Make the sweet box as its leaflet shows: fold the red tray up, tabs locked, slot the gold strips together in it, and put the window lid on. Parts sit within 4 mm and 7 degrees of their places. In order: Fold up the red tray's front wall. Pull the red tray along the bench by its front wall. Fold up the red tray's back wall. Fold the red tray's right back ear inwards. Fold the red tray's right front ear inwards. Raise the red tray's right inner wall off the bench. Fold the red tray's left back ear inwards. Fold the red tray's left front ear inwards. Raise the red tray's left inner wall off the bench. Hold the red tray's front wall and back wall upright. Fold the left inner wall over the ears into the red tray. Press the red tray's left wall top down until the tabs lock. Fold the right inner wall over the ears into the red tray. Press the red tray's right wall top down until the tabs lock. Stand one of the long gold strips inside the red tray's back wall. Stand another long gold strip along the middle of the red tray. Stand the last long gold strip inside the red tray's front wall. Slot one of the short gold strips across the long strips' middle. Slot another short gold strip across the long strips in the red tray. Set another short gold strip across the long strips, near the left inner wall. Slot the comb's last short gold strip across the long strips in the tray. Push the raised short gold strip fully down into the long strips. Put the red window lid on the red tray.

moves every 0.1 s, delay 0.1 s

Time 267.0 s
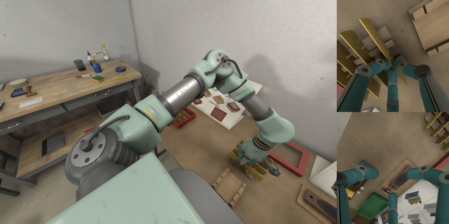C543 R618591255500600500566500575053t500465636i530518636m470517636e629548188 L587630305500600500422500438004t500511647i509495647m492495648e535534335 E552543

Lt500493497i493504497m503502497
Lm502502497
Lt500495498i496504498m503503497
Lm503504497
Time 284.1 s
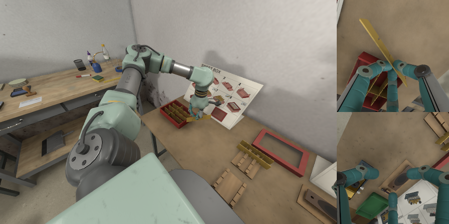C543 R618591255500600500566500575053t500465636i530518636m470517636e629547188 L536613366503600498526498404002t500509647i506495647m493495647e466536363 E552543

L441496553499467501500
L447504548499470501500
L457517538499476500500
L471523525500484500500
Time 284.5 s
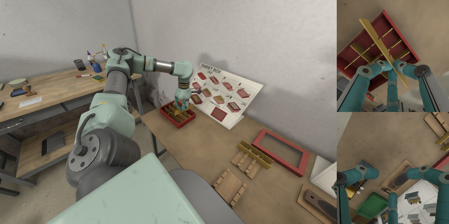C543 R618591255500600500566500575053t500465636i530518636m470517636e629548188 L519614382503600498557496418002t500509647i506495647m493495647e451540361 E552543

L485518513
hold
hold
hold
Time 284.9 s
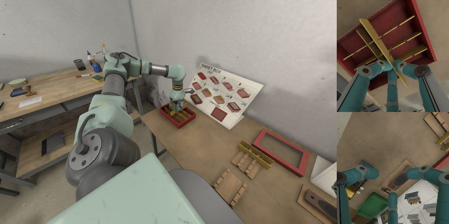C543 R618591255500600500566500575053t500465636i530518636m470517636e629548188 L515619386504600498563496423002t500509647i506495647m493495647e449542361 E552543

hold
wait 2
L500498498
L501498497
hold
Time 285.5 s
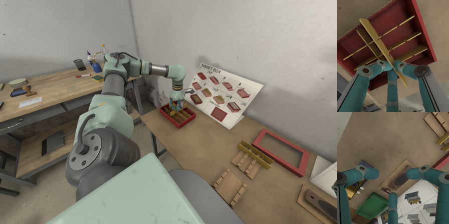C543 R618591255500600500566500575053t500465636i530518636m470517636e629547188 L515619386504600498563497423002t500509647i506495647m493495647e449542361 E552543

L501498497
hold
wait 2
L501500498500499501500
L502502497499499501500
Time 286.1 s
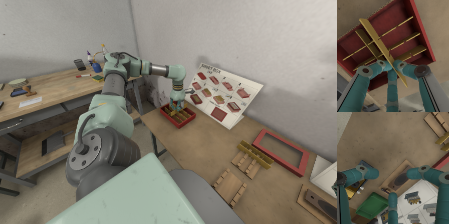C543 R618591255500600500566500575053t500465636i530518636m470517636e629547188 L515619385504600498563497422002t500509647i506495647m493495647e450542361 E552543

L502504497
L501505497499499501500
L500505498
L499506498
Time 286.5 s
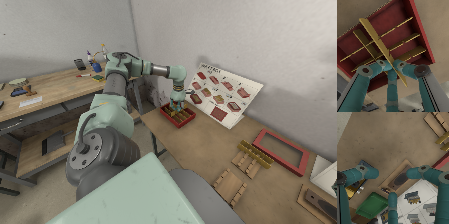C543 R618591255500600500566500575053t500465636i530518636m470517636e629547188 L516621385503600497564496423002t500509647i506495647m493495647e451543361 E552543

L499509499
L499511499
L500511499
L500509499
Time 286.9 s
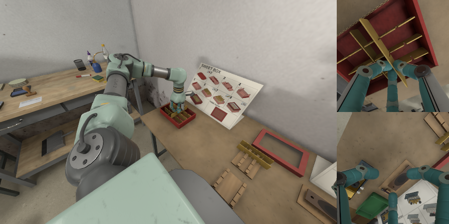C543 R618591255500600500566500575053t500465636i530518636m470517636e629547188 L516625385502600497564497423002t500509647i506495647m493495647e452544362 E552543

L500507498
L500505498
L500504498
L500503499
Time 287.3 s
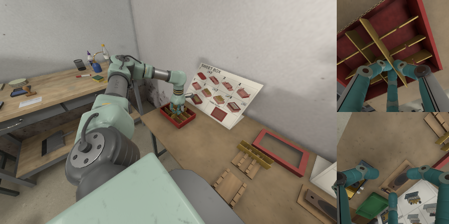C543 R618591255500600500566500575053t500465636i530518636m470517636e629547188 L516627385502600497564497423002t500509647i506495647m493495647e452545362 E552543

hold
hold
hold
hold
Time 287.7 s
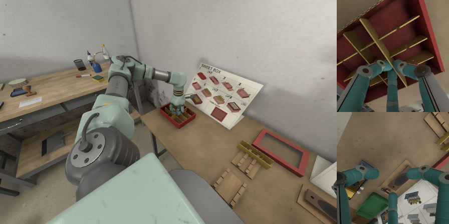C543 R618591255500600500566500575053t500465636i530518636m470517636e629547188 L516628385502600497564497423002t500509647i506495647m493495647e453545362 E552543

L499498498
hold
hold
Lt500496498i496503498
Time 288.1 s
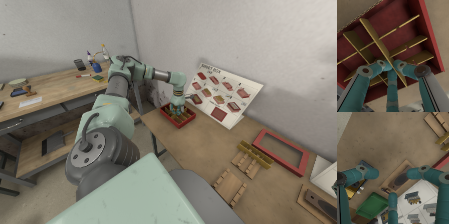C543 R618591255500600500566500575053t500465636i530518636m470517636e629547188 L516628385502600497564497423002t500509647i506495647m493495647e452545362 E552543

Lt500498499i499501499m501501499
Lt500501500i501500500m499500500
Lt500502500i502499500m498499500
Lt500503500i503499500m497498500
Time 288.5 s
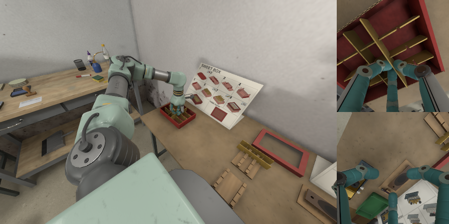C543 R618591255500600500566500575053t500465636i530518636m470517636e629547188 L516628385502600497564497423004t500510647i507494647m492494647e452545362 E552543

Lt500504500i504498500m496498500
Lm497499500
hold
Lt500500499i502500500
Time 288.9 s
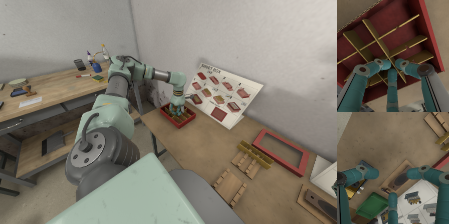C543 R618591255500600500566500575053t500465636i530518636m470517636e629547188 L516628385502600497564497423011t500514647i511492647m488492647e452545362 E552543

hold
hold
L500497499
L500494499
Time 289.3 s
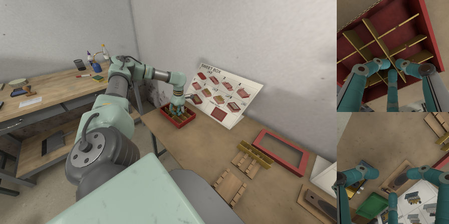C543 R618591255500600500566500575053t500465636i530518636m470517636e629547188 L516628385502600497564497423012t500514646i512493647m488492647e452545362 E552543

L500484499
L500474498
L500474498
L500482498
